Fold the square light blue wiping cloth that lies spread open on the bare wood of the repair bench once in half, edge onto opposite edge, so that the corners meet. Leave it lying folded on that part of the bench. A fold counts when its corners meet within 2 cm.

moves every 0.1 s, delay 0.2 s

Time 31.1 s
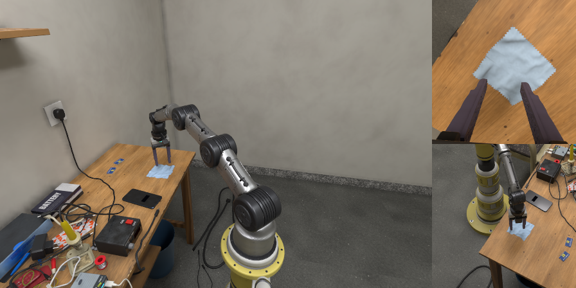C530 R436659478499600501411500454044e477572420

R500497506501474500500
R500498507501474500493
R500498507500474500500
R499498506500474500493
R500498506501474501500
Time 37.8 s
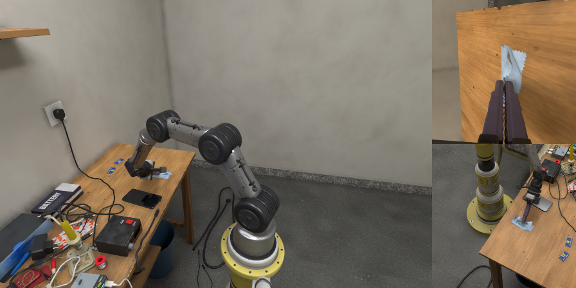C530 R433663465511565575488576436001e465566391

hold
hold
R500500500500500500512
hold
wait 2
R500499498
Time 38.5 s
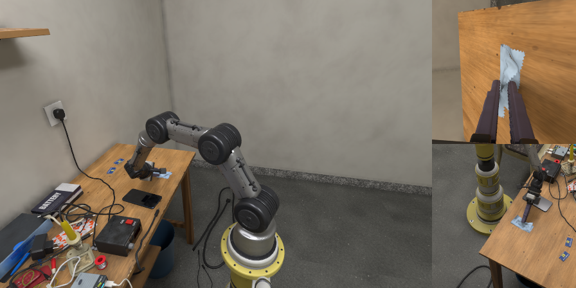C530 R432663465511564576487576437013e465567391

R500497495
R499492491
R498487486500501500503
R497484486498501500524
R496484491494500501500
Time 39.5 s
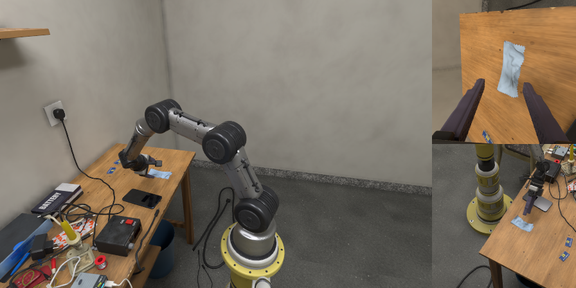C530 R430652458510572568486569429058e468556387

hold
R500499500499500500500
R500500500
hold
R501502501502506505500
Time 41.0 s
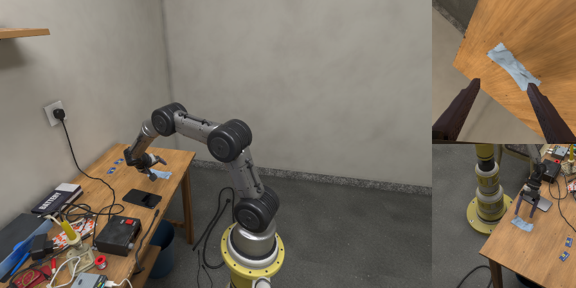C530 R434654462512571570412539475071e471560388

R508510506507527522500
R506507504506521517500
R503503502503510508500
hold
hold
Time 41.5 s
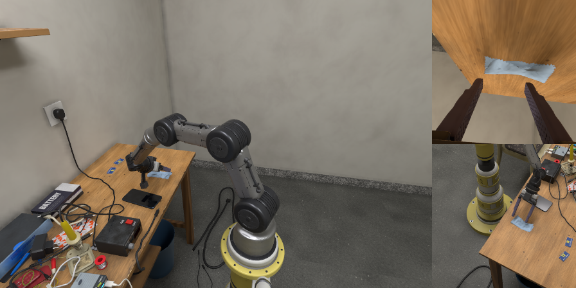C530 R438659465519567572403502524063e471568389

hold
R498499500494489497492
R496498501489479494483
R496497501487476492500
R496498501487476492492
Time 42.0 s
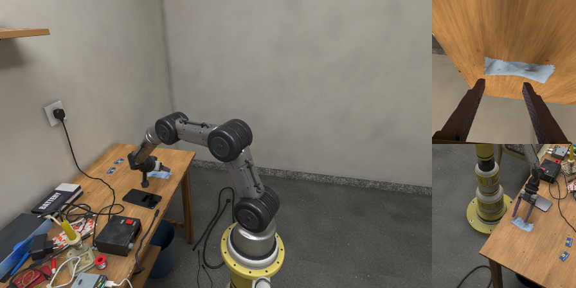C530 R438659465514571570401504515049e472567389

R496497501487476493500
R497498500487476492492
R497498500487476492500
R498498500488477493496
R497500500488478493500e499487519
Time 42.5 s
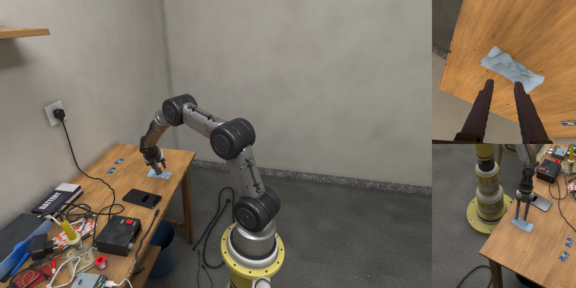C530 R436657465497585552407517468030e477556395

R496503500488479493500
R497505500488478492497
R496504500488476493500
R496505500487475493497
R496504500487475492500
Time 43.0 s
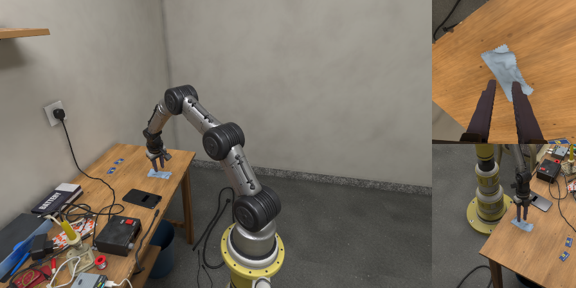C530 R434658466492595529431516430023e477552404

R497504500487475492497
R497504501487476492500
R498507501490481494500
R499510500
R500512500499498500500
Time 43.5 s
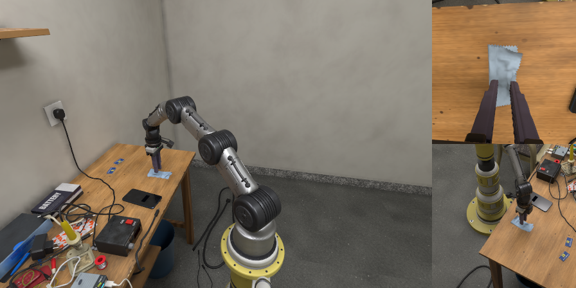C530 R432661466499600502470502405017e474563413

R500511500
R500507500
R500503500
hold
hold
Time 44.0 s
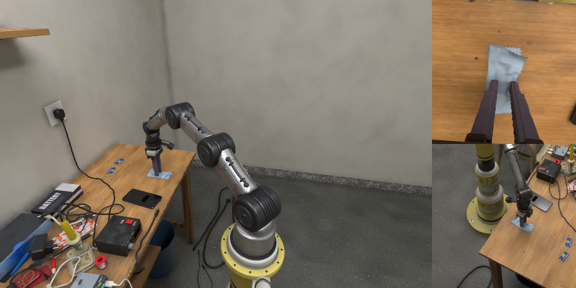C530 R432666466500600500475500403017e473569416

hold
R500495501
R500489501500500500522
R500479500
R500473499
R500481500
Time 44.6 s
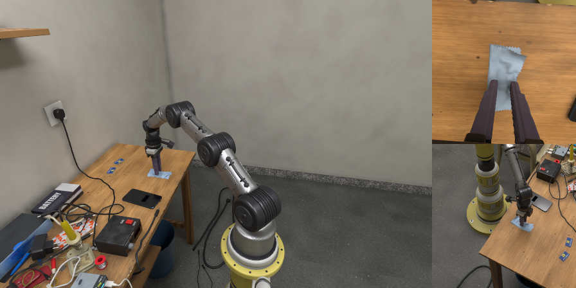C530 R432663466500600500475500403025e473567415

R500494500
hold
hold
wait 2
R499490492500500500513
R497481485500500500526
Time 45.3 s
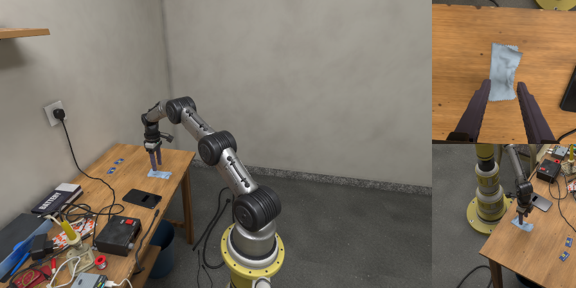C530 R432656466500600500475500403039e474563414

R496477482
R497478481500500499517
R496478479
R495479476500500500507
R494480474
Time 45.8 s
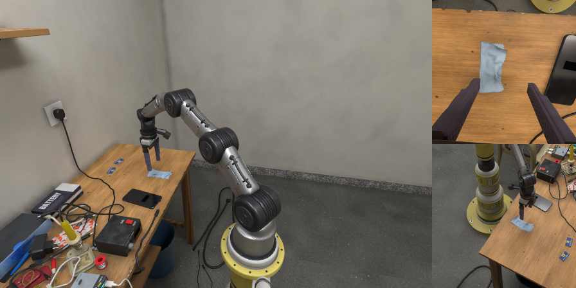C530 R431647459500600500475500403073e475555408

R495482477
R497489486499500500500
hold
R500500499
hold
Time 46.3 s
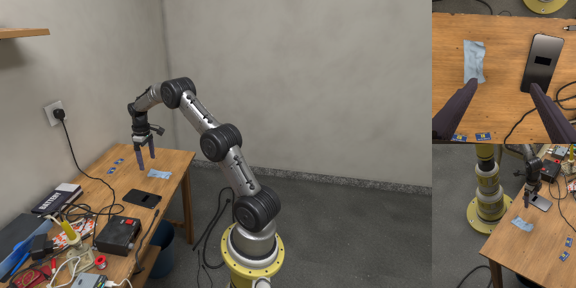C530 R428637447500600500475500403080e476545400

R500501501500502500494
R501506504500512500500
R502512508500523500494
R502516509500529500500
R502516509500530499494
R503515509500529499500
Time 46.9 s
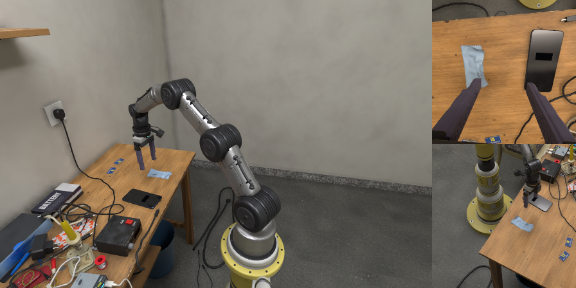C530 R429640449500600500458500409069e475547401

R503514510501529500494
R503516509500530500500
R502515509500530500495
R502515509501529500500
R502515509501529500494
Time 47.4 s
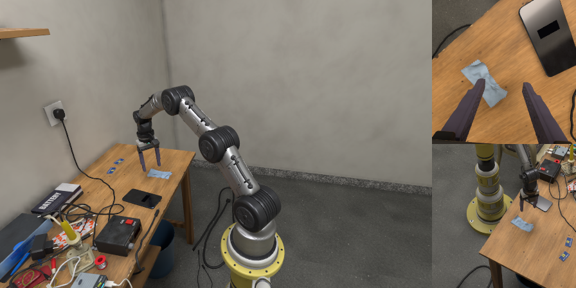C530 R430649454501600500416501446057e474553406

R502515509500529500500
R502515509500529500494
R503515509500529500500
R502515509500527500500
R501516505500517500500
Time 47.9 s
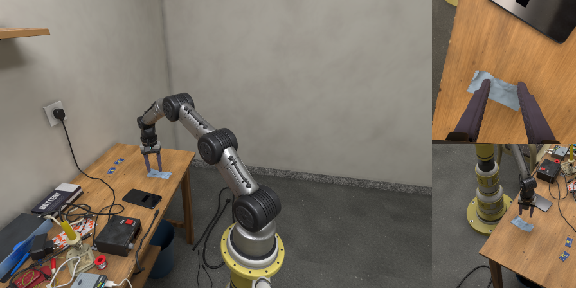C530 R431657458501600500400501499040e473560410

R500515502
R500513500500501500500
R500510500
hold
hold
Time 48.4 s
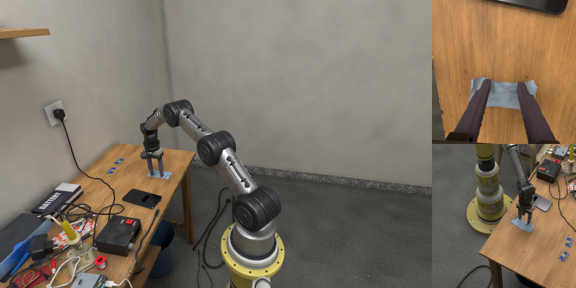C530 R432665461501600499403501525040e472566413

R500500500
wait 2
R500501500
R500502500
R500502500
R500501500501500500506
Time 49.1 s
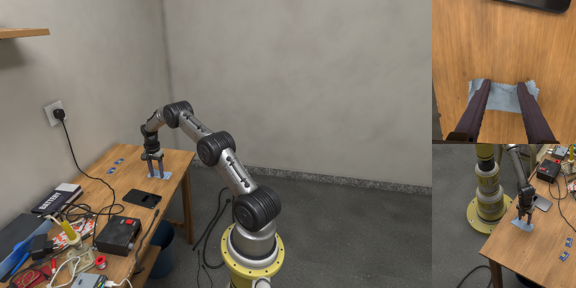C530 R432666461501600499403501525040e472567414

R502501499
R503502499500500500507
R504502499
R504502499500500500506
R504502499
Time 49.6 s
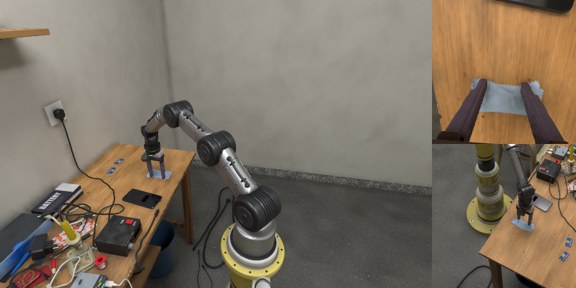C530 R432667461501600500403501525052e472566413

R504503499499500499506
R504503498
R504503498
hold
hold
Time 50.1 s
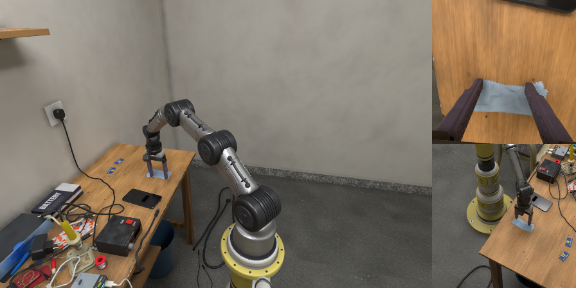C530 R434667461501600500403501525064e473565413

hold
R502495499
R501486500500500499508
R498478505
R497476510500500500512
R497475515
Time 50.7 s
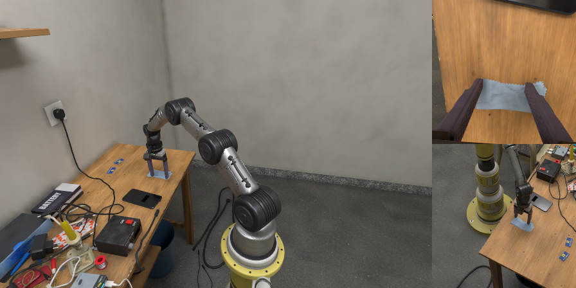C530 R435664460501600500403501525067e474563413

R498477516
R499485511
hold
hold
hold
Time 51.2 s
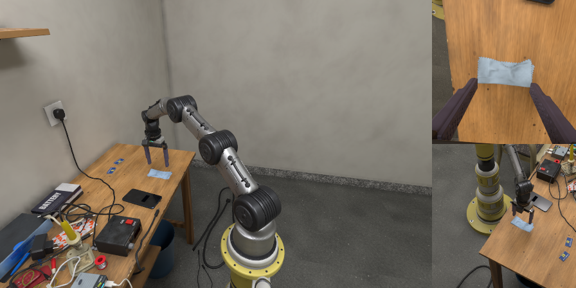C530 R434653467501600500403501525079e475562414

R488485502
R476470505
R469467506
R470475505
R481486503
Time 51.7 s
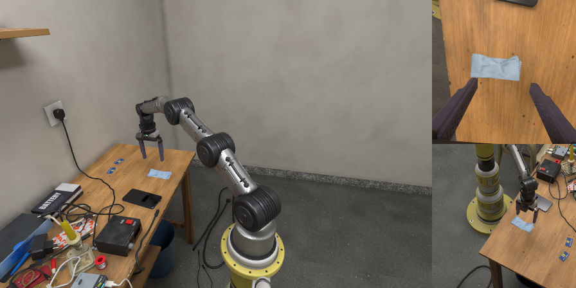C530 R427644468501600500403501526079e473564414

hold
R499500500
hold
R501503499500500500480
R507517495
R514532490500500501467
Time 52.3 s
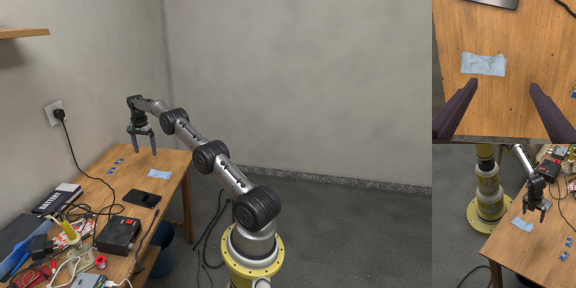C530 R420639469501600500403501525079e468573415

R519540486500500502500
R521543484501500502500
R519538486
R513528491500500501500
R507519496
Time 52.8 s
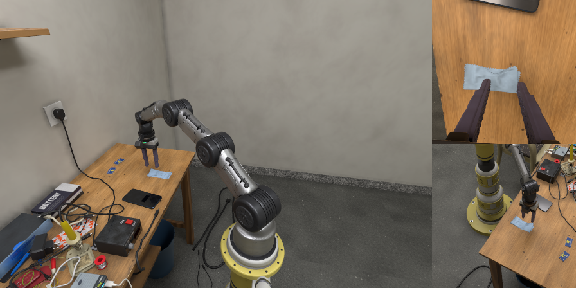C530 R428656464499600500403499525040e472564413

R503513498
R500507500
hold
hold
hold
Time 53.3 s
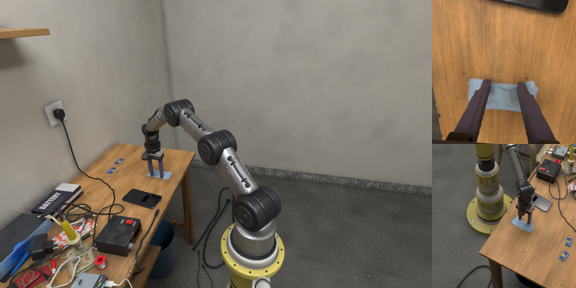C530 R431666461498600500403499525040e473565413

R500500500
hold
R500501500
R500502500
R500503500
R500503500500500500506
R498503500
R497504500500500500509
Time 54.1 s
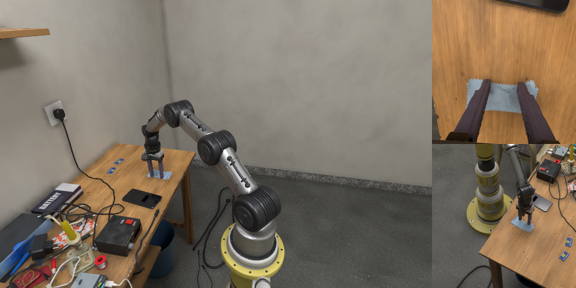C530 R431667461499600500403499525040e472566413

R497504500
R497504500500500500507
R496504500
R496504500499500500506
R496504500
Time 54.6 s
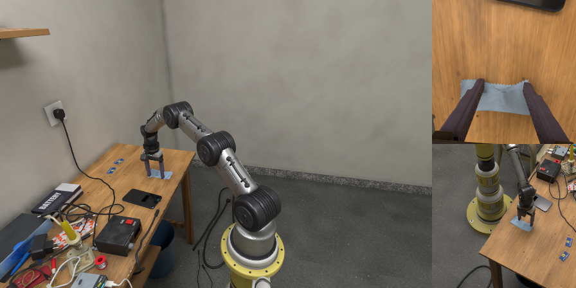C530 R430667462499600501403499525060e472567413

R497504500
hold
hold
hold
R500495499
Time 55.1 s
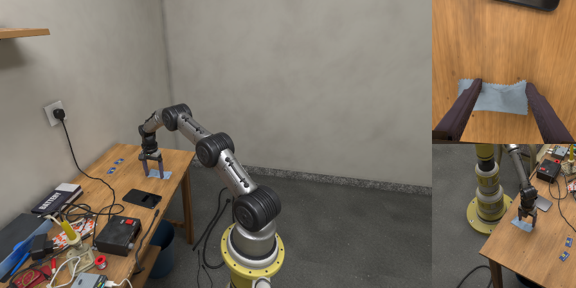C530 R428667462499600500403499525066e470569414

R501487500500500501507
R502479504
R505476508500500500507
R508474513
R510476516
R507486510
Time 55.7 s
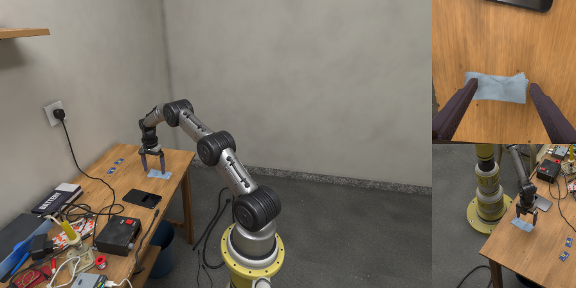C530 R429659463499600500403499525080e472565413

hold
R500500500
hold
R498498500
R487488501
R475477502
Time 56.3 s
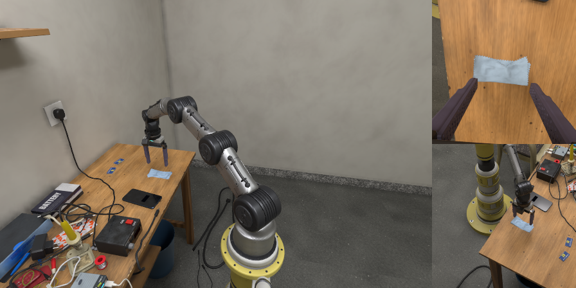C530 R432653468499600500403499525080e475563415

R468476504
R467482505
R477490503
hold
hold
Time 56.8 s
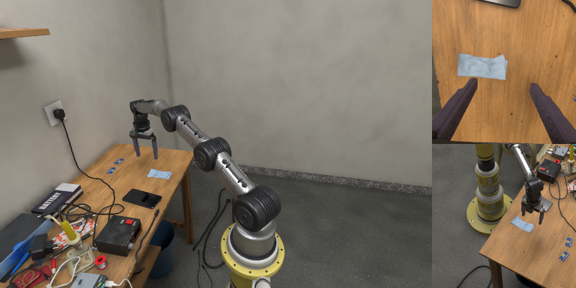C530 R419643470499600500403499525080e468573415

hold
hold
R500500500
hold
hold
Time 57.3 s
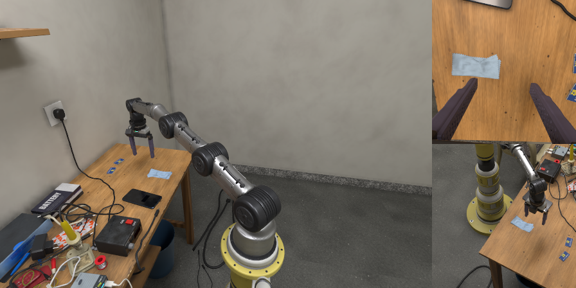C530 R417642470499600500403499525080e467577416

hold
hold
hold
hold
hold
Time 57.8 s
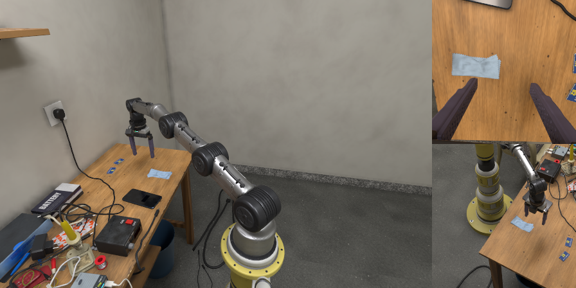C530 R417642470499600500403499525080e467577416

done
